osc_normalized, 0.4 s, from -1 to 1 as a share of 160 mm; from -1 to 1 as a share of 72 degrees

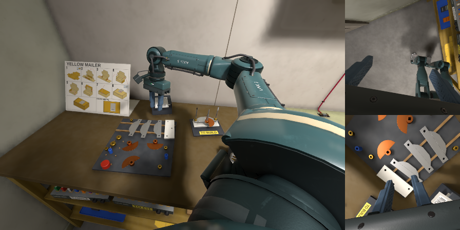R 481 -394 165, -2 14 -99, 100 9 -1, 34. L 402 420 358, 0 0 -100, 0 -100 0, 110. Base. Head -48 37. Camera 87 -65 498, 53 -59 -60, -74 -67 0

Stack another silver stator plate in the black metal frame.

[0.315, 0.457, -0.122, -0.065, -0.018, 0.237, 0.38, 0.000, 0.000, 0.000, 0.000, 0.000, 0.000, -1.00, 0.000, 0.000, 0.000, 0.000, 0.000]
